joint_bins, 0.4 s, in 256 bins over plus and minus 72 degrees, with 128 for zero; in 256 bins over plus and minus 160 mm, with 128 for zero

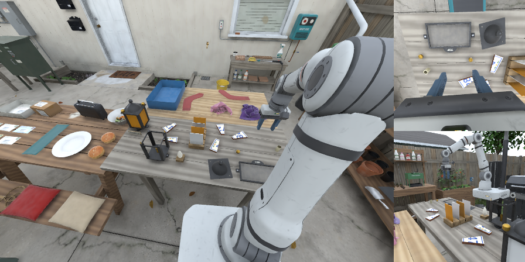R joints 20 13 108 0 60 -19, 495 -155 299, 0 1 -100, 2 100 1, 57. Torso joints 577. Base. Camera 4 156 760, 69 5 -72, 7 -100 0

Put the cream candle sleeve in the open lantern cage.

138 147 119 127 118 120 100 128 128 128 128
